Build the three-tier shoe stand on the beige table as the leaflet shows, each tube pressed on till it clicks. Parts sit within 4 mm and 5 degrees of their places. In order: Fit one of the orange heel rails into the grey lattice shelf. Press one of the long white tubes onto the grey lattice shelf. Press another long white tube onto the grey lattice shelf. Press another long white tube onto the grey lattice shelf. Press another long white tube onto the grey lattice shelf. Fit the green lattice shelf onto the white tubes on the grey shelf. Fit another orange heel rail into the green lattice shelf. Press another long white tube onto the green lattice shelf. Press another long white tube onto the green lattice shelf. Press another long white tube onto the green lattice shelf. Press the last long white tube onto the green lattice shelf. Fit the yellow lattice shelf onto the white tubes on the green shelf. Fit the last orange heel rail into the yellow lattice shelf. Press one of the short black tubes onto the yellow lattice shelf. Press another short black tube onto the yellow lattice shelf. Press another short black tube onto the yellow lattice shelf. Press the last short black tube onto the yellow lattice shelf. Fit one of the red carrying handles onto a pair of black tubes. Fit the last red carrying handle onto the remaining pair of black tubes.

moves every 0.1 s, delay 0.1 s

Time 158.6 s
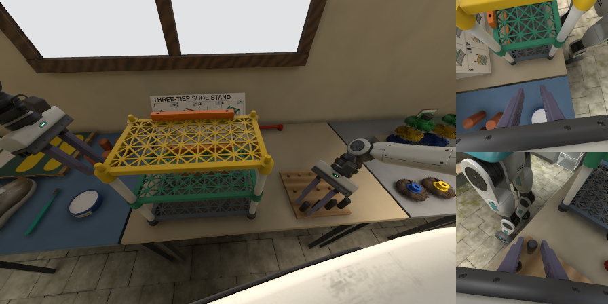C547 R568637306448577464442500582041e629543274 L398594319526596502507500400038e378551246 E485547

hold
hold
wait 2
R500497500
R500483500
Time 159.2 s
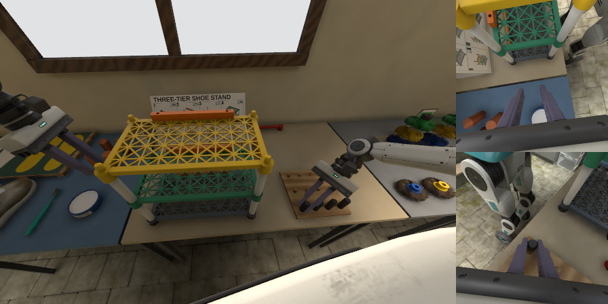C547 R568637306448577463442500582021e629543274 L398594319526596502507500400038e378551246 E485547

R500467501
R499455500
R498449500
R496446501
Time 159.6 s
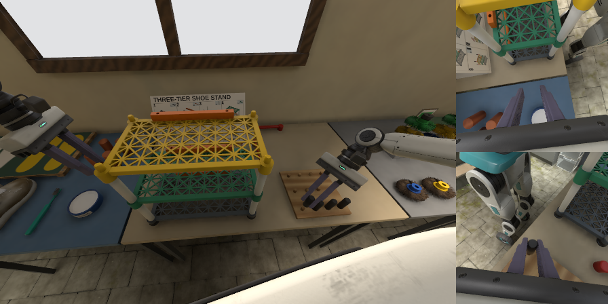C547 R567621307448577464443499582021e633539267 L398594319526596502507500400038e378551246 E485547

R494445501499501501500
R492446502
R490446502499501501500
R487447503499502500500
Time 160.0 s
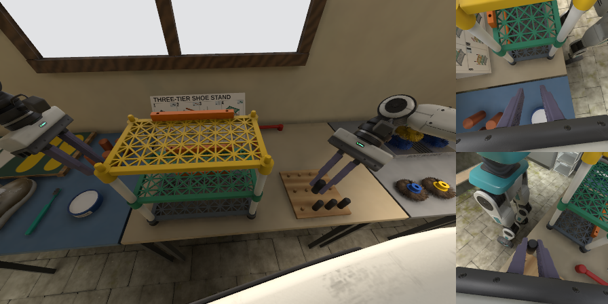C547 R565597307447577465444499583021e634536264 L398594319526596502507500400038e378551247 E485547

R483448504499503500500
R478450506499503501500
R474452507500503501500
R468457508500505501500
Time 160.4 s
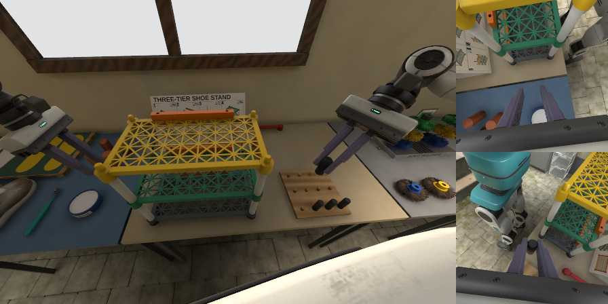C547 R556574309446577467447500585021e632535270 L398594319526597502507500400038e378551247 E485547

R462462510500506501500e488491525 Le500500500
R456469512500507501500
R452477513500508500500
R449486513499509501500
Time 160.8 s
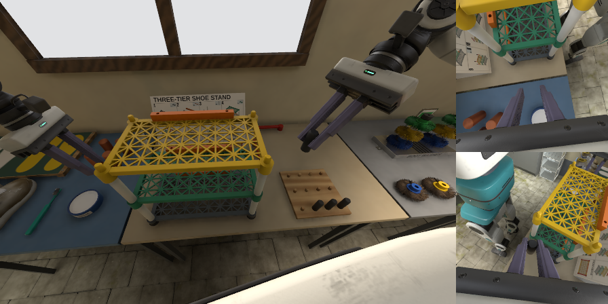C547 R542560313443577471454499589021e627532279 L398594319526597502507500400038e378551247 E485547

R447491514500509501500
R447493514500509501500e476491528
R446494515500509501500e473487527
R447495515501509501500e471489526
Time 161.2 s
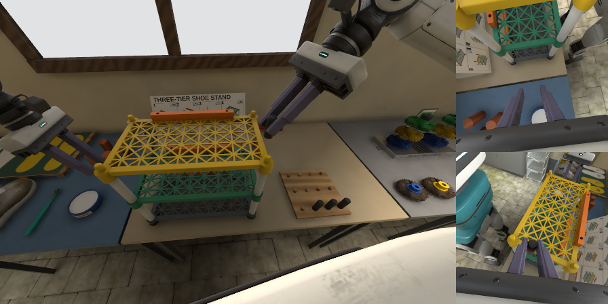C547 R515554319440577479468500595021e613527296 L398594319526597502507500400038e378551247 E485547

R447495515501509500500e468491526
R447494515500509501500e466490524
R447494515500509501500e464487521
R447495515501509500500e461486519
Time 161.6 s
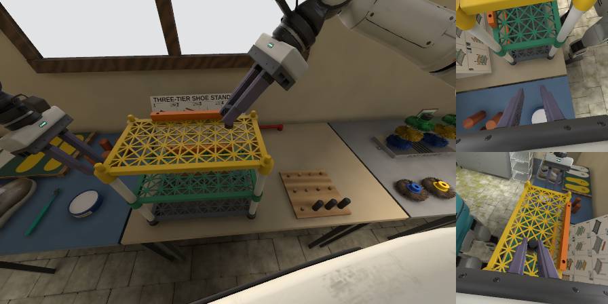C547 R491552325437577487480501598021e597522307 L398594319526597502507500400038e378551246 E485547

R447495515501510500500e460486516
R447495515501510501500e459487513
R447495516501509501500e455487511
R447495516501509501500e453488508
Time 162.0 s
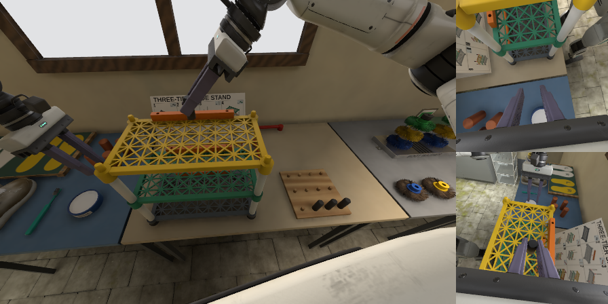C547 R468549331436577496494500600021e577516313 L398594319526597502507500400038e378551246 E485547

R448496516501509500500e452488504
R450497515501509500500
R451500515500509501500
R452504515501509501500
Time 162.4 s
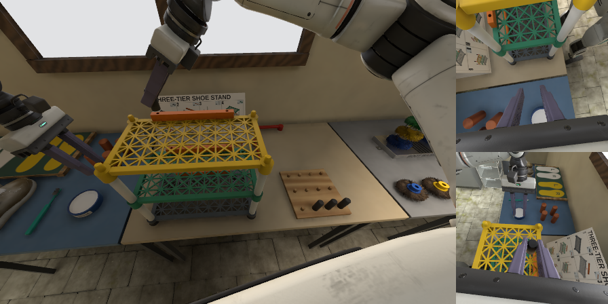C547 R445547337437577504507500600021e555512314 L398594319526597502507500400038e378551247 E485547

R455509514501508501500
R467516511501506501500
R481520508501504500500e482504497
R492513505
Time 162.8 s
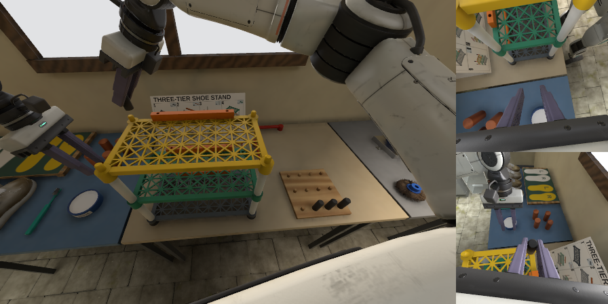C547 R428553341437577511517500599021e540513312 L398594319526597502507500400038e378551247 E485547

R498504502
hold
hold
hold
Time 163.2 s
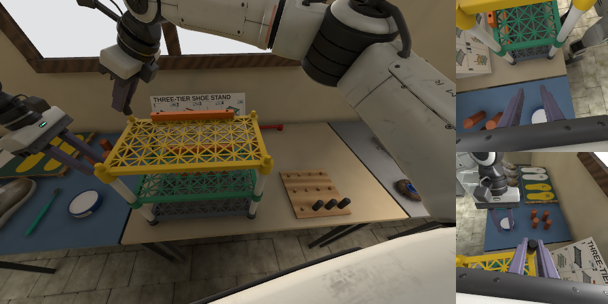C547 R426555342437577512518499598021e539513311 L398594319526596502507500400038e378551246 E485547

hold
hold
R501501501
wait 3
R500501499
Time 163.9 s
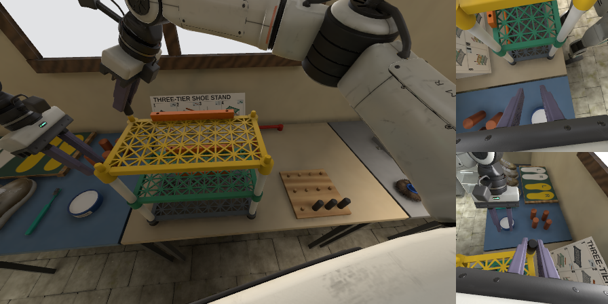C547 R426555343437577512518499598021e540514312 L398594319526596502507500400038e378551246 E485547

R500503499
R500508499
R500513499
R500518500
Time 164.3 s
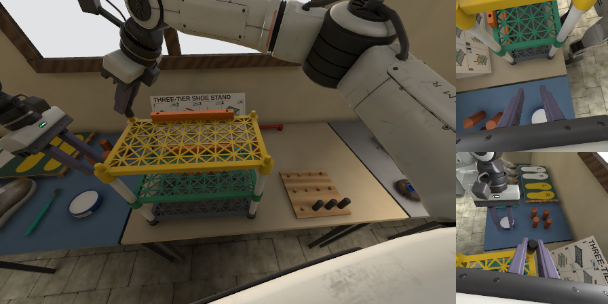C547 R426558342437577512518499598021e540515312 L398594319526596502507500400038e378551247 E485547

R500523500
R500522500
R501526500
R501527500
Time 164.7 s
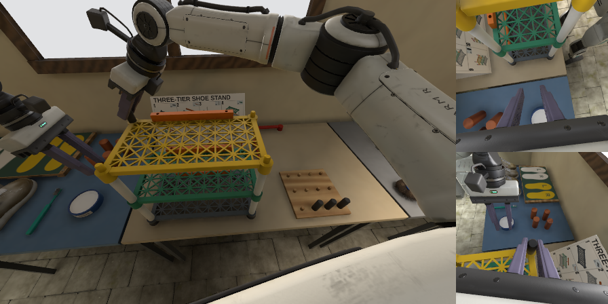C546 R425561343435575513518499598021e541518314 L397594320526597502507500400038e377552247 E485547

R501525500
R501511500
R501496499e494492496
R501493499e493491496
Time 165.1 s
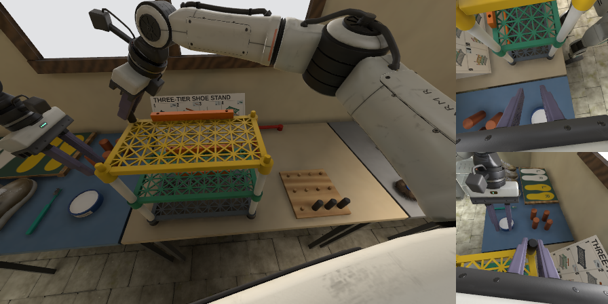C547 R426561342436576512518500598021e541517313 L398595319526596502507500400038e378551246 E485547

Re495493497
hold
R501498500
R501499500499500499500
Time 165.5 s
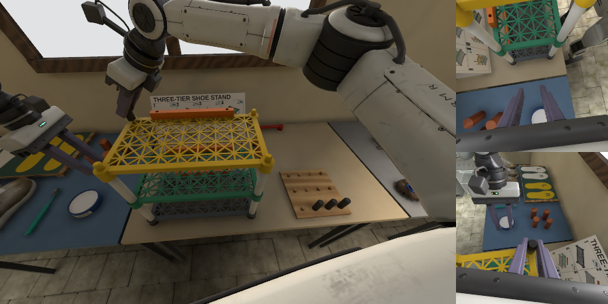C547 R426559342436576512518499598021e541516312 L397594319526596502507500400038e378551247 E485547

hold
hold
hold
R500503500500500499519
R500506500
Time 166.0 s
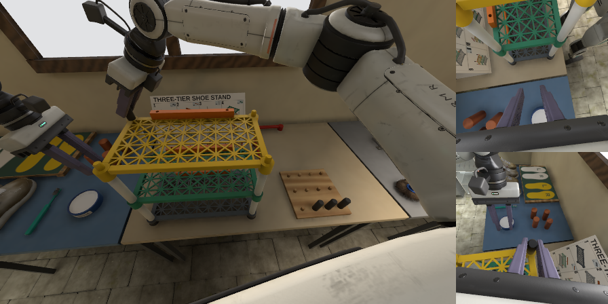C547 R426560342436576512518499598021e541516313 L398594319526596502507500400038e378551246 E485547

hold
hold
hold
hold
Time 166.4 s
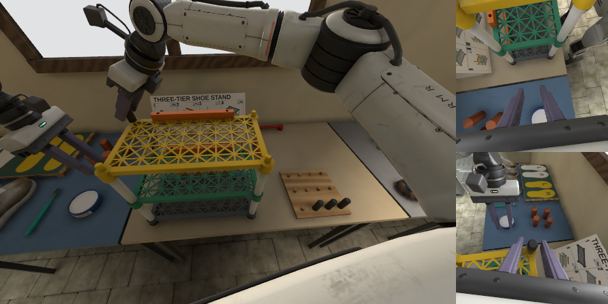C547 R426561342437577512518499598040e540516313 L398594319526596502507500400038e378551247 E485547

hold
hold
R503486499
R509472498500498500500
R522467495500496500500
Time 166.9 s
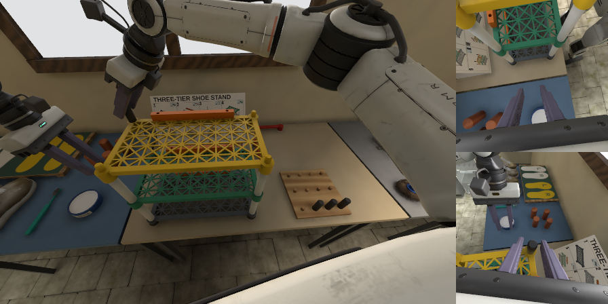C547 R428555342437577511517499599040e542514312 L398594319526596502507500400038e378551246 E485547

R536472491499494500500
R546482489499492500500e544495504
R550493488500491499500e550500502
R551501487500491499500e549506501
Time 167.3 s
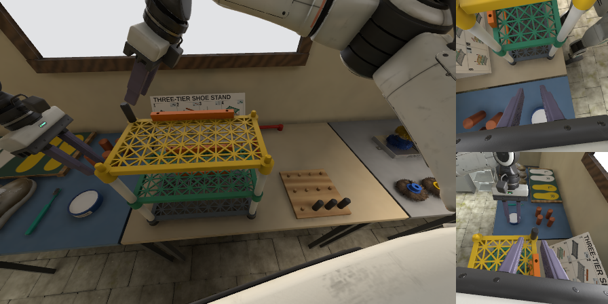C547 R444546338436577506508499600040e554512314 L398594319526596502507500400038e378551246 E485547

R551505487499491500500e549511499
R552508487499490500500e548514496
R552510487499490499500e546516493
R552511487499491499500e544516490
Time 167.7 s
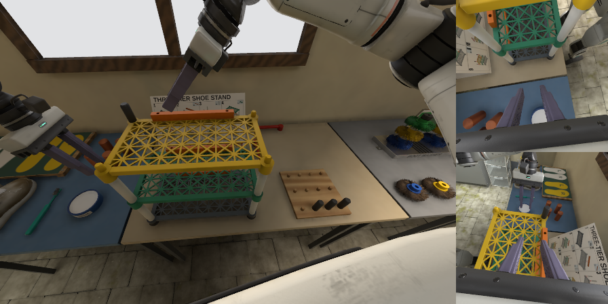C547 R467548333436576497494499600040e577515313 L398594319526596502507500400038e378551246 E485547

R552511487499490499500e542515487
R552511487500490499500
R551511487500491499500
R551511487499491500500
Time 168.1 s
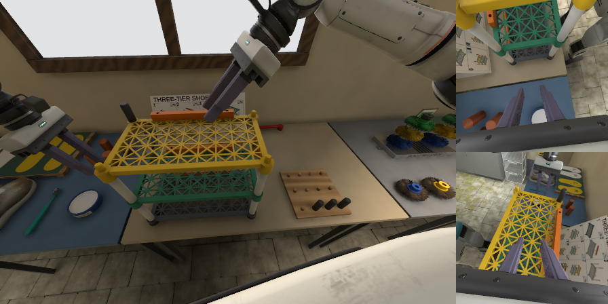C547 R492553327437577488479499598040e600524305 L398594319526596502507500400038e378551246 E485547

R552510487499490500500
R552510488499490499500e530509477
R552510488499491499500e528506475
R552511487499491499500
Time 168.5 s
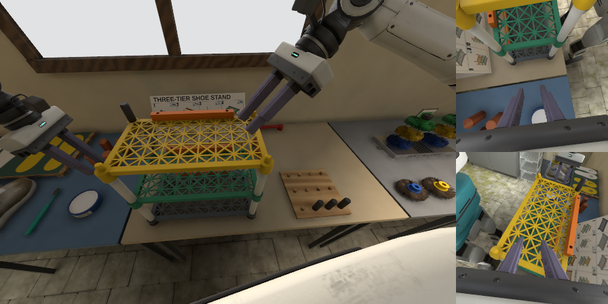C547 R512557322439577479467499594040e611528298 L398594319526596502507500400038e378551246 E485547

R552511487499490499500
R552510488500490499500
R552510488500491499500
R552511487499491500500
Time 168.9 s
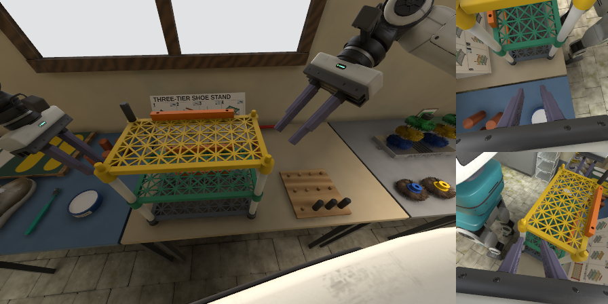C547 R539561316443577470453499588040e625533283 L398594319526596502507500400038e378551247 E485547

R551513488499491500500
R548519489500492499500
R544524490500492499500
R539530491500493499500
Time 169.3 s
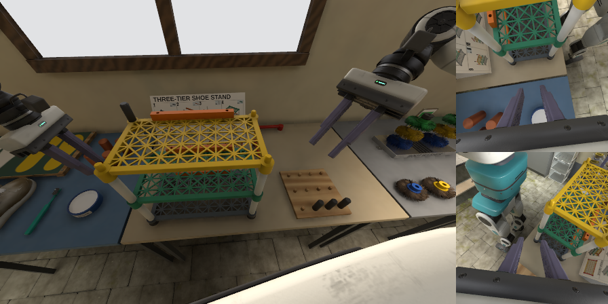C547 R560569311447576463442499582040e631535272 L398594319526596502507500400038e378551247 E485547

R535535493500494499500
R529538493499495499500
R524540495500496499500
R520543496500496499500
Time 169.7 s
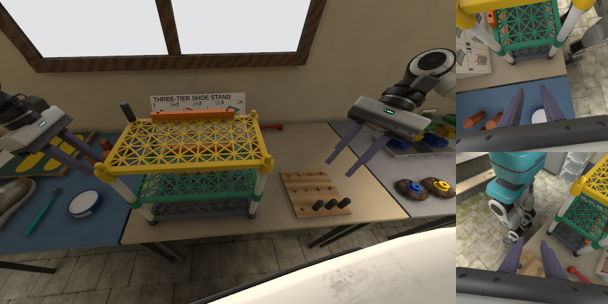C547 R573586308450576459436500577040e633536266 L398594319526596502507500400038e378551247 E485547

R516544497500497499500
R512544498501498500500
R509544498501498500500
R506544498
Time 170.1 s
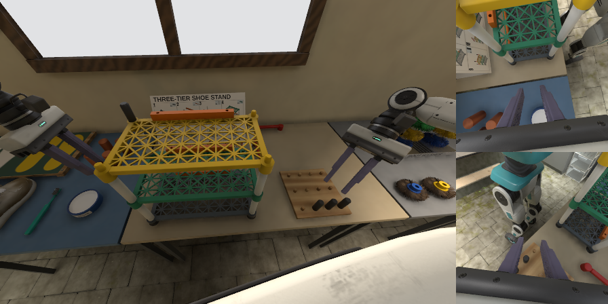C547 R579603307452576457433500575040e633537266 L398594319526596502507500400038e378551247 E485547

R504544499
R503541500
R502535500
R501521500
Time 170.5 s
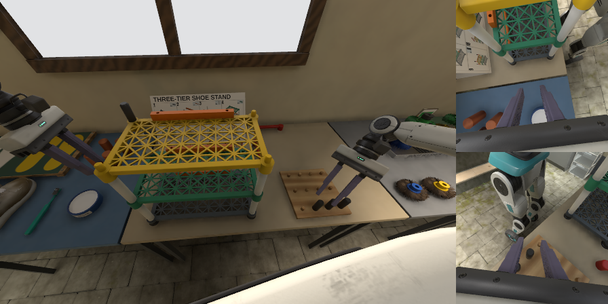C547 R580622307452576456433500574040e632540269 L398594319526596502507500400038e378551247 E485547

hold
hold
hold
hold
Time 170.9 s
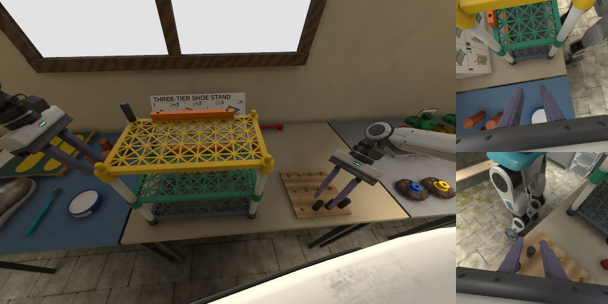C547 R581625307452577457433500574040e631541271 L398594319526596502507500400038e378551247 E485547

hold
hold
R499499501
hold
R500500500
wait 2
R500512500
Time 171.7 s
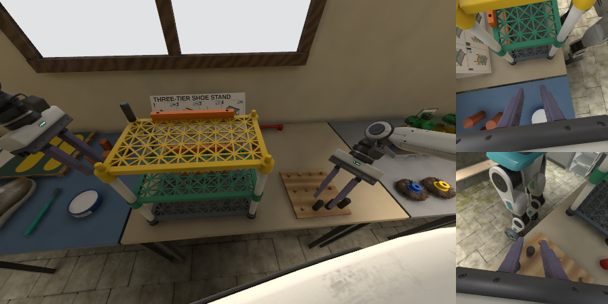C547 R580625307452577457433500574040e631541271 L398594319526596502507500400038e378551247 E485547

R500525500
R500528500
R501524500500499500500
R500514500
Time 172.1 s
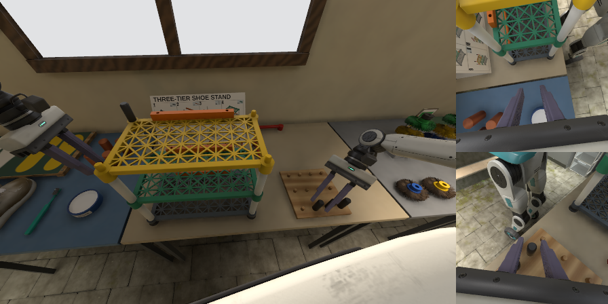C547 R580633307452577457433500574040e630544273 L398594319526596502507500400038e378551246 E485547

hold
hold
hold
R501501500500500500460
hold
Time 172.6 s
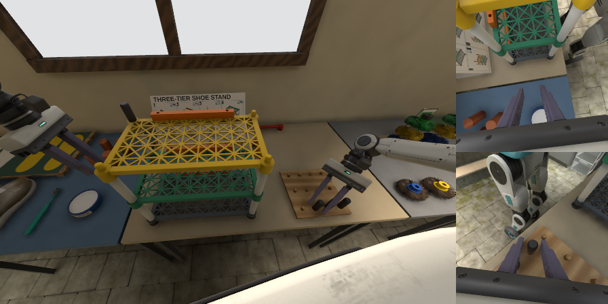C547 R580637307453577456432500573040e629545275 L398594319526596502507500400038e378551247 E485547

hold
hold
hold
hold
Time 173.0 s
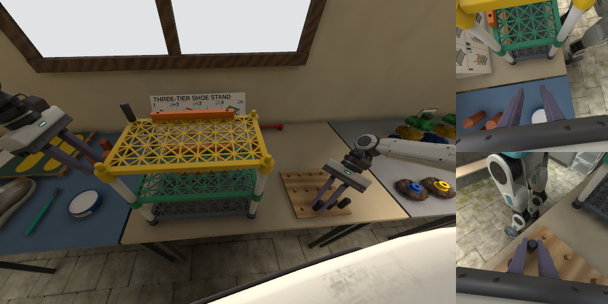C547 R581637307453576456432500573021e629545275 L398594319526596502507500400038e378551247 E485547

R500492500
R500476500
R498461500
R495451498
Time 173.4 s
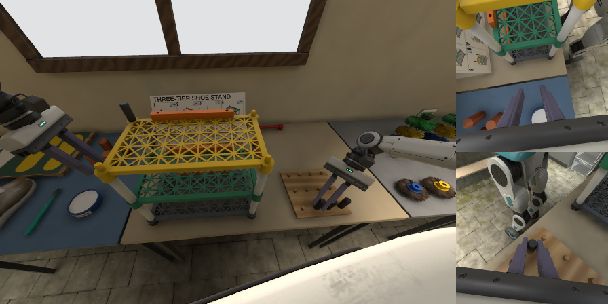C547 R580632307453577456432500574021e630543273 L397594319526596502507500400038e378551246 E485547

R491447496499501500500
R487447494
R481450491499501501500
R475453489499502501500
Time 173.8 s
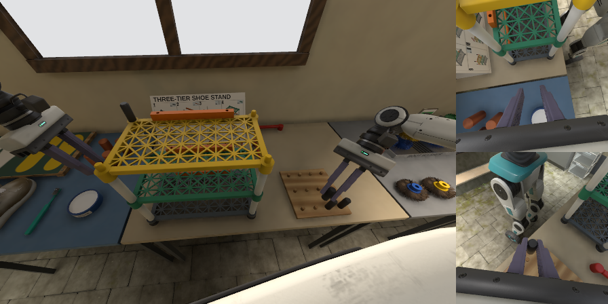C547 R577609306453577457433500574021e633538266 L398594319526596502507500400038e378551247 E485547

R469457487499503501500
R463463484500503501500
R459469482499503501500
R456475481499503501500
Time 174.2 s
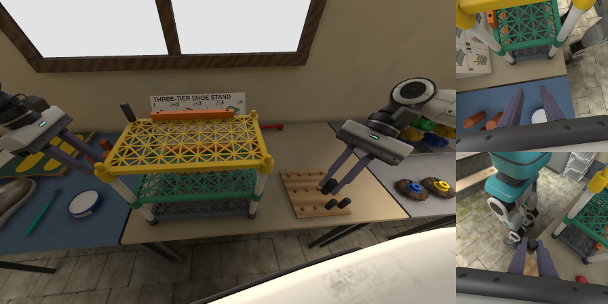C547 R564591299451577459436500577021e634535262 L398594319526596502507500400038e378551247 E485547

R453480480499504501500
R451483480500504501500
R450485481500504501500
R449486483499504501500
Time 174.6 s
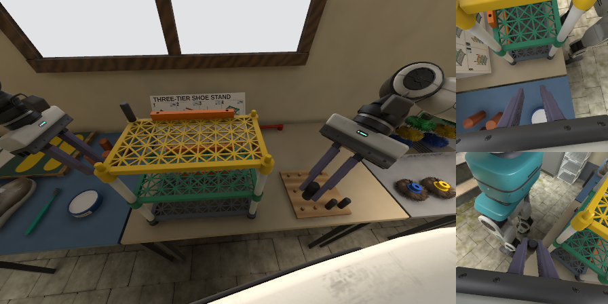C547 R541580289449577462441500580021e632536269 L398594319526597502507500400038e378551247 E485547

R448486486499504501500e484500535 Le500500500
R447486488500505501500
R447486491500505501500
R446486494500504501500
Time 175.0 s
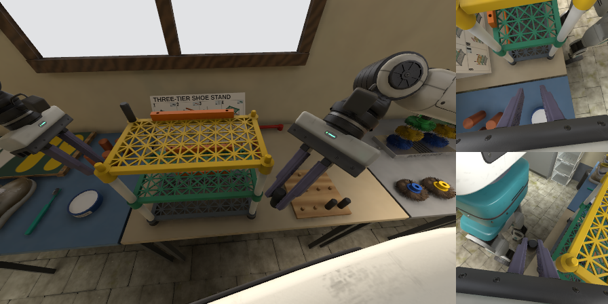C547 R518574283447577465446501584021e622536286 L398594319526597502507500400038e378551247 E485547

R446486497500504501500e460492545
R445485500500505501500e457487541
R445485503500505501500
R446486505500505501500
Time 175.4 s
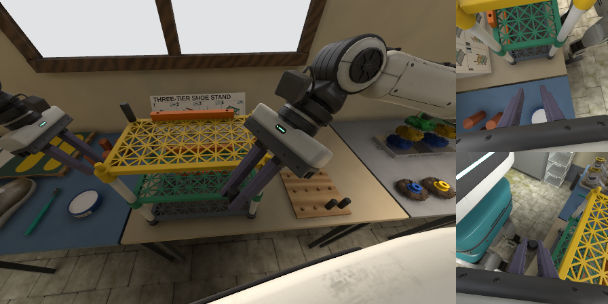C547 R497569281445577468451501587021e608533301 L398594319526597502507500400038e378551247 E485547

R446486509500505501500
R446486512500504501500e450484520
R447487515500504501500
R447487517501505501500
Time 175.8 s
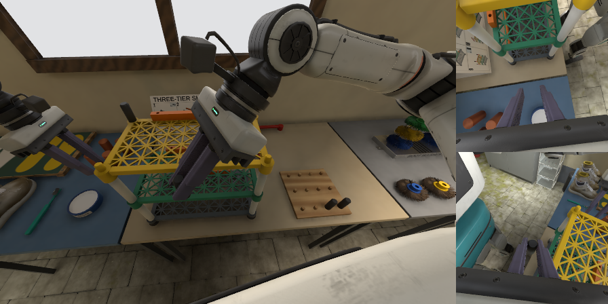C547 R471561284443577471456501590021e579525314 L398594319526597502507500400038e378551247 E485547

R448488517501505501500
R449488517501505501500
R450489517500505501500e455488500
R451491517501504501500e456489497
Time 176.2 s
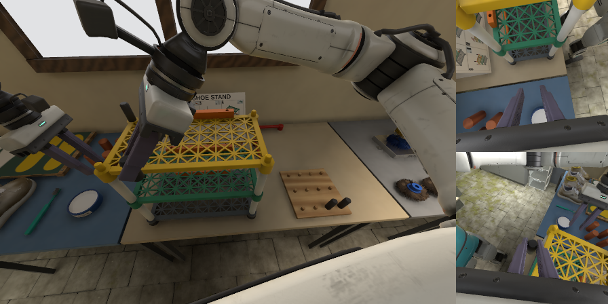C547 R451556290441577475461501592021e563522316 L398594319526597502507500400038e378551247 E485547

R456495515501504501500e461492495
R465500513e469496495
R478502510501502501500e481500497
R491502506e492501499
